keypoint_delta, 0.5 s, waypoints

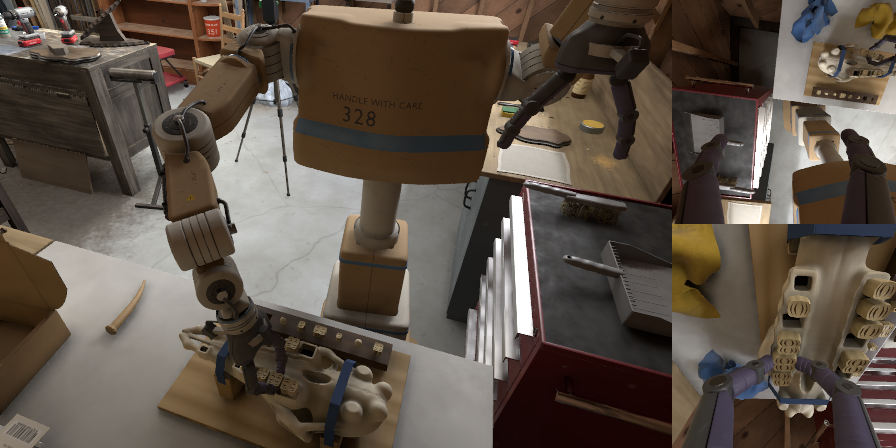R -87 649 377, 31 94 -11, 32 0 95, 20, tips 0 -18 145, 0 18 145. L 311 231 477, 0 100 0, -99 0 15, 126, tips 0 75 146, 0 -74 147. Base. Camera 806, 2 62 79, 100 -3 0

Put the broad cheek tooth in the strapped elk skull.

R500495501491500477507500523t500488500i500514502 L499500499 B500500500
